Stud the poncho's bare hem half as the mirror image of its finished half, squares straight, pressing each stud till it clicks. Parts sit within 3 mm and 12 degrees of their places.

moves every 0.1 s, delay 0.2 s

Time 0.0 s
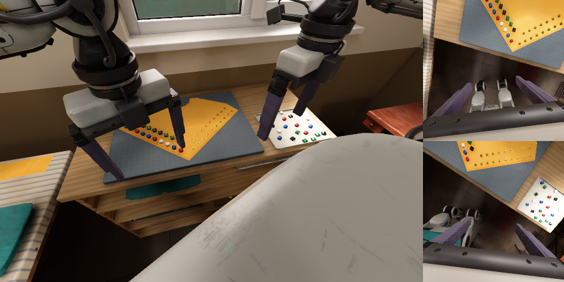C550 R544569320500600500580500559128e615516301 L469574299500600500580500560128e412514250

hold
B504500495
B513500483
B525499468
R500501502 L500501502 B536498453
B544498442
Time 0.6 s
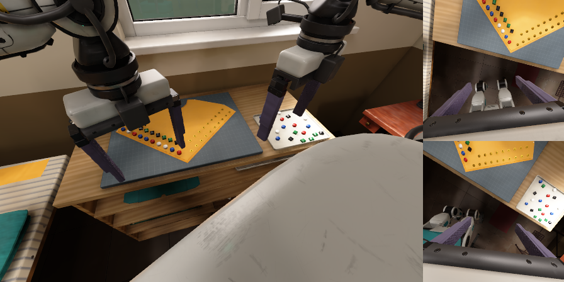C550 R544569320500600500580500560128e615516302 L469574299500600500580500560128e413514249

B549498435
R501500500 B552497432
B550497433
L501500501 B545497439
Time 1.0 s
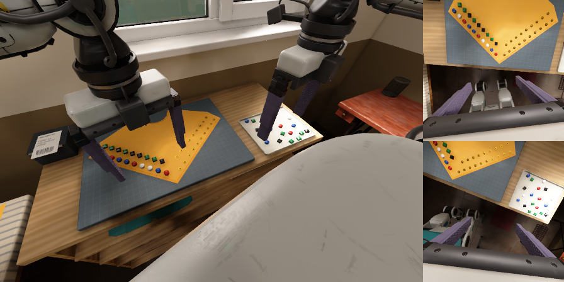C550 R545569320500600500580500559128e616517301 L470574299500600500580500560128e413514251

B538498450
B528499463
R499500499 B516499478
hold
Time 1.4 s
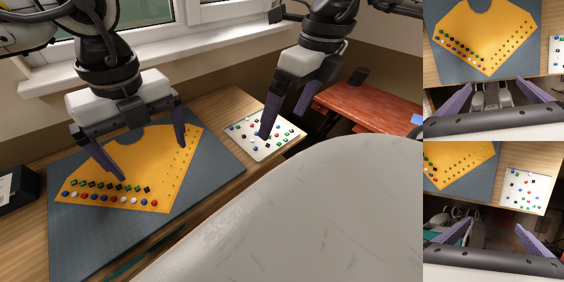C550 R545569320500600500580500560128e615517301 L470574299500600500580500560128e413514248

L500499498
R500499499
hold
hold
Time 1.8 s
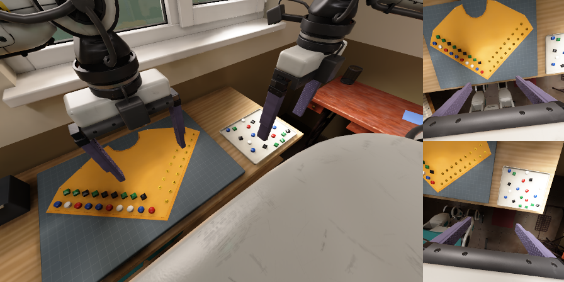C550 R544569320500600500580500560128e615516301 L469574299500600500580500560128e412514251

hold
hold
hold
R500501501500501500500
R500501502500503501500
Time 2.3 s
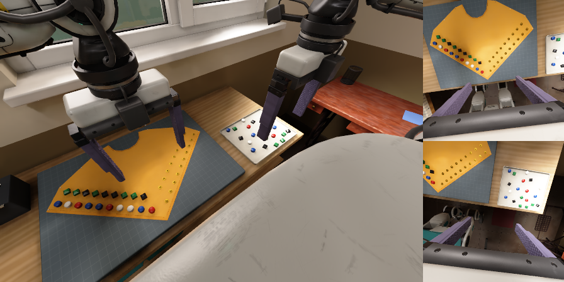C550 R544569320500600500580500560128e615516301 L469574299500600500580500560128e412514250

R500502503500505501500
R501504504499508501500e502505500
R501505505499510501500e503507500
R501506507499512502500e503510500
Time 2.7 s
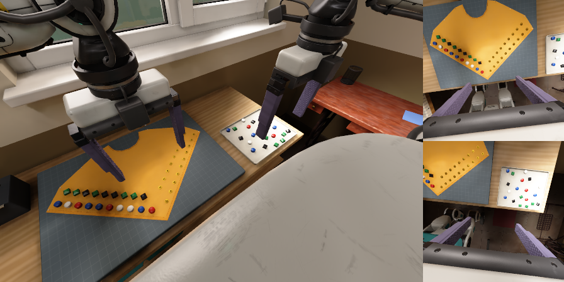C550 R544570321499600500584501555128e616517301 L469574299500600500580500560128e412514250

R501508508499514502500e503511500
R500509509499515502500e503510500
R500510510499517502500e502511501
R500511510498518502500e501512502
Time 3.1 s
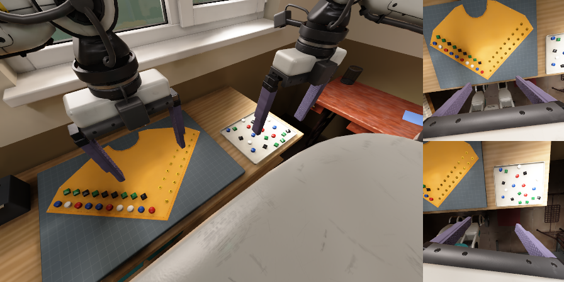C550 R545573324496600499593504537128e617521301 L469574299500600500580500560128e412514250

R499513510498519502500e501512502
R499514511498519502500e501513502
R498515511498519501500e501513503
R498515511497520501500e497512506
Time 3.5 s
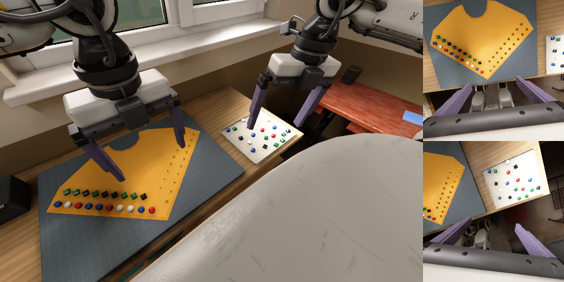C550 R545578329492600497599508510128e617526301 L469574299500600500580500560128e412514250

R497516511497520500500e498511506
R497517511498520500500e498510506
R498517510498520499500e497510507
R497516510499519499500e496508508
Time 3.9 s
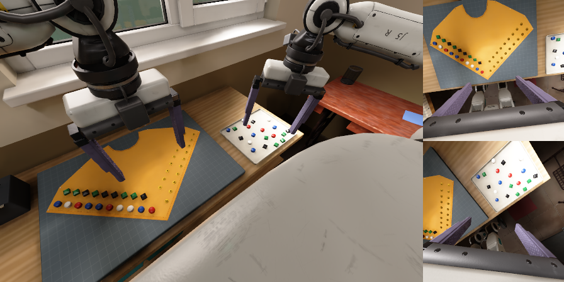C550 R544585334490599495597509479128e617531304 L469574299500600500580500560128e412514250

R497516510499518498500e495506508
R498516510499517498500e495505508
R499515510499516497500e495505507
R500513510500515497500e495503507
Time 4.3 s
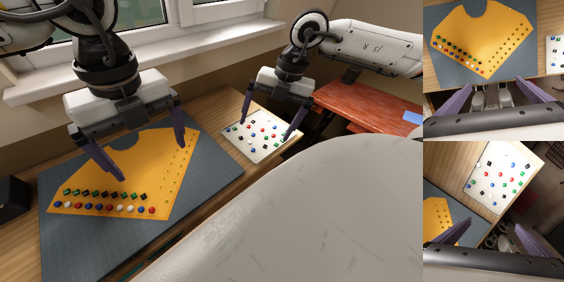C550 R542592338491599496588506452128e615534307 L469574299500600500580500560128e412514250

R500512509501514497500e495502506
R501511509501513497500
R502510508501512497500
R502508507501510497500
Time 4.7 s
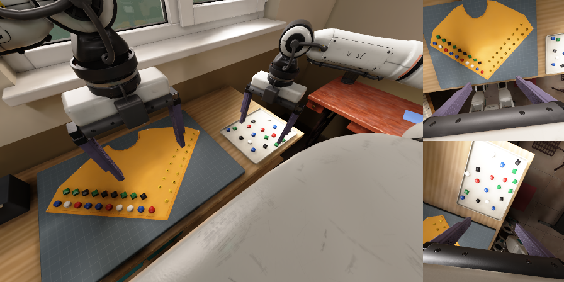C550 R542598343495600497575502433128e613536310 L469574299500600500580500560128e413514250

R502507506501509498500
R502506506501507498500
R502504505501506498500e498498503
R501503503501504499500e499497502
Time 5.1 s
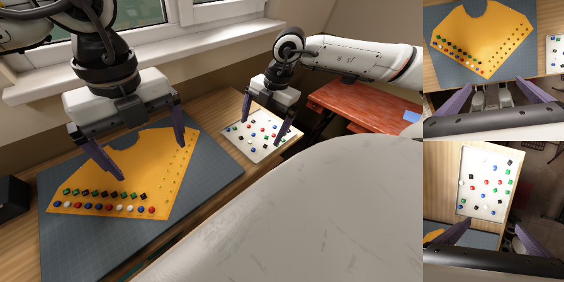C550 R543601346498600499563500423128e611536312 L469574299500600500580500560128e413514250

R501502502501502499500
hold
hold
R500503500500499500460 L493500494
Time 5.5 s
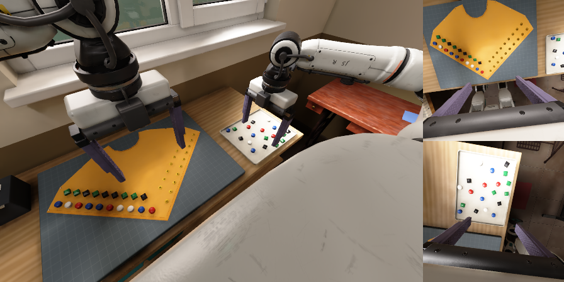C550 R544604347500600500559500420128e610537312 L469575299500600500580500560128e412514250

R500507500500498500460 L485500486
R500509499500498500460 L474500477
R500510499500498500500 L467500470
R500509500500498500460 L464500466
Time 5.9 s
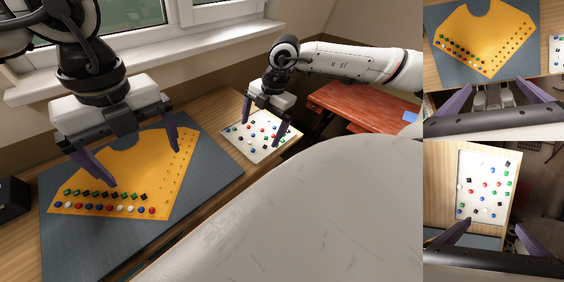C550 R544605347500600500561500421128e610537313 L465575295500600500580500560128e409514248

R500509500500498500460 L463500466
R500509500500498500460 L463500467
R500509500500497500469 L463499466e474503457
R501510500 L463499466e477503455
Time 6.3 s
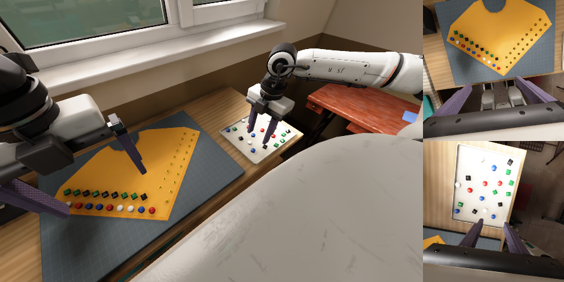C550 R544610347500600500563500422048e610537313 L449575280500600501580499560128e394516233

R501511500500498500500 L464500467e480507455
R500511500500498500500 L464500467e484508454
R500512500500498500500 L463500466e487508451
R500512500501498500500 L463500467
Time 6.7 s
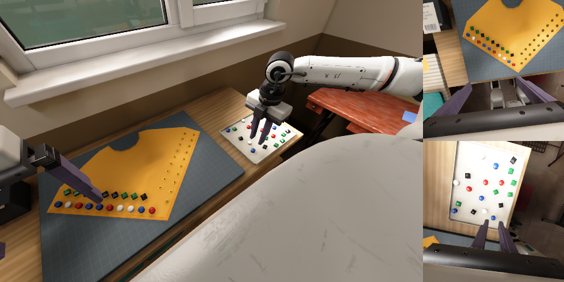C550 R544615347501600500566499425028e610538313 L431575264500600501580499560128e382520208

R500511500501498500500 L465500468
R500511500500498501500 L474500476
R501511500500498500500 L484500485
R501507501 L492500494
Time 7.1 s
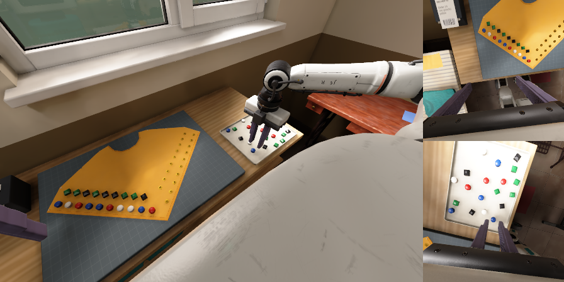C550 R544619347500600500568500427028e610538313 L417575252501600501580499560128e379523191

R500502500
L500500500
hold
hold
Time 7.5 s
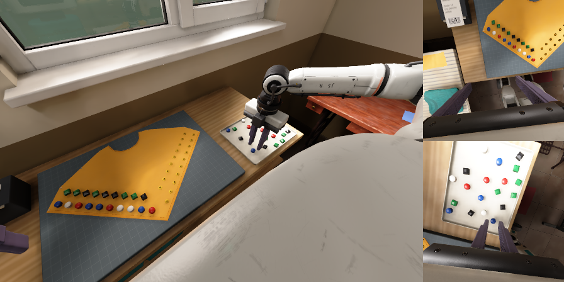C550 R544622347500600500569500428028e609539313 L414575249500600500580500560128e378525185

hold
R499510500
R499519500
R500519501
R500513500
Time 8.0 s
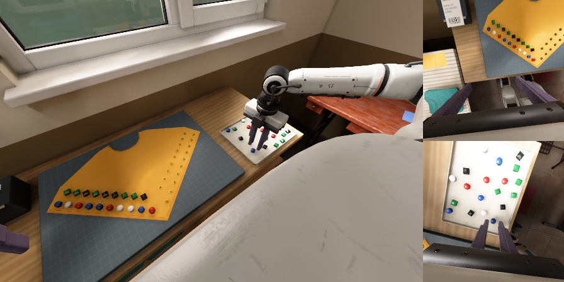C550 R544623347501600500569500428028e609539314 L414575249500600500580500560128e378525186

R500507500
R500504500
hold
hold
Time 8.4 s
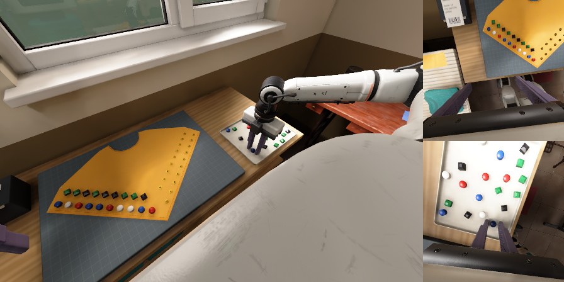C550 R544629347501600500569500428028e608541315 L414575249500600500580500560128e378525186

R500500500500500500472
hold
hold
hold
hold
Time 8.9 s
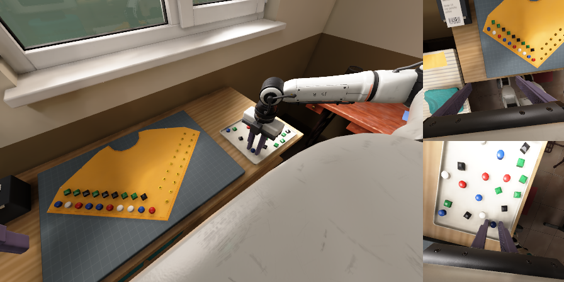C550 R544630347500600500569500428024e608541315 L414575249500600500580500560128e378525186

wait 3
R500491500
R498483501
R492478503
R485477505500501500500
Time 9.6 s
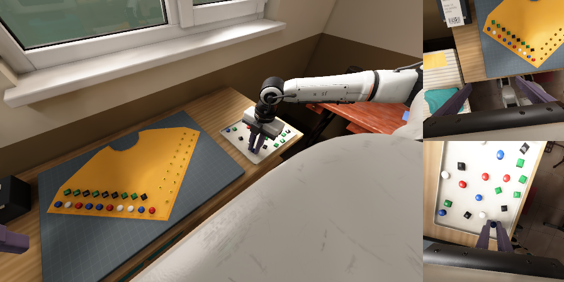C550 R544629347500600500569500428017e608540314 L414575249500600500580500560128e378525186

R472478509499502500500
R461480514500503500500
R453487516500503500500
R449494517500503500500e455509529
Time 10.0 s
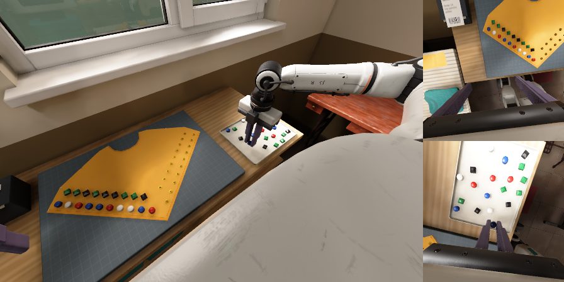C550 R537619349500600500568500427017e604541318 L414575249500600500580500560128e378525186

R448498518501503500500
R448499518501503500500
R448501517501503501500
R448501517501503501500
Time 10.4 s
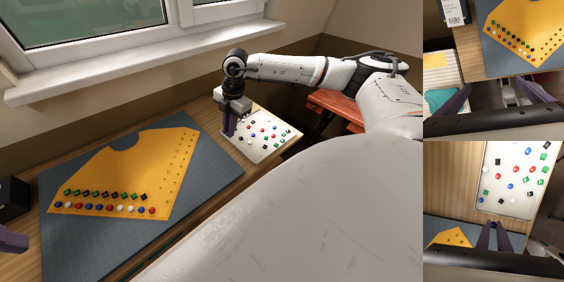C550 R516615357501600500565499424017e585546331 L414575249500600500580500560128e378525186

R453502516501502501500
R460503514501502500500
R471503511501502500500
R482503507501502501500
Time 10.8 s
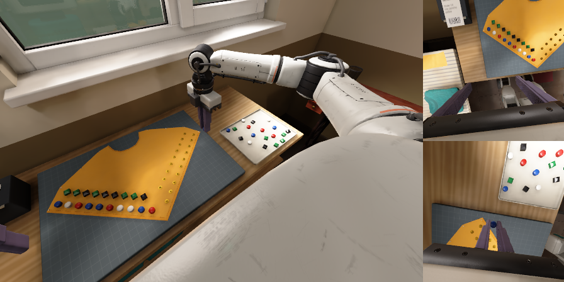C550 R494615364501600499561499421017e563549337 L414575249500600500580500560128e378525186

R492502503
R498501501
hold
hold
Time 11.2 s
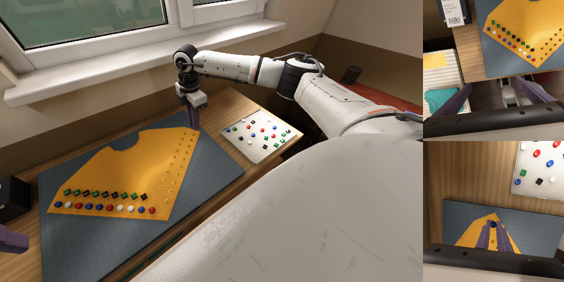C550 R485616368500600500559500419017e553549338 L414575249500600500580500560128e378525186

R497511498
R495522497
R496521498
R498514499
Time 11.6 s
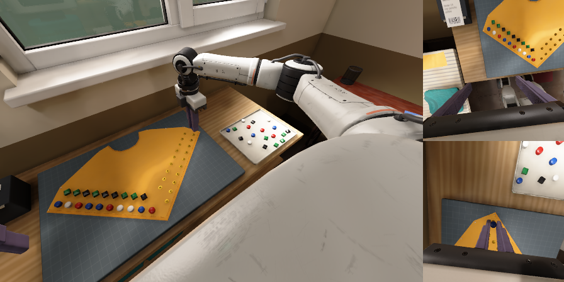C550 R484620367500600500559500419017e553550338 L414575249500600500580500560128e378525186

R500509500
R501508500
R500508500
R500509499
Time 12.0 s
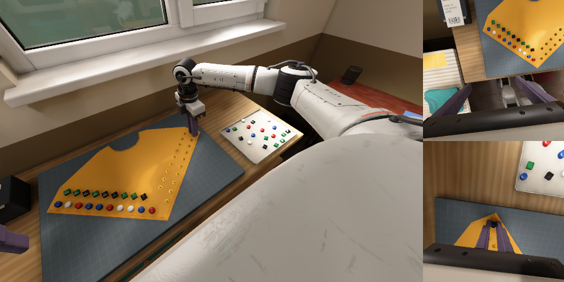C550 R483626367500600500559500419017e552553337 L414575249500600500580500560128e378525186

hold
R501510499
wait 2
R501511499
R501513499
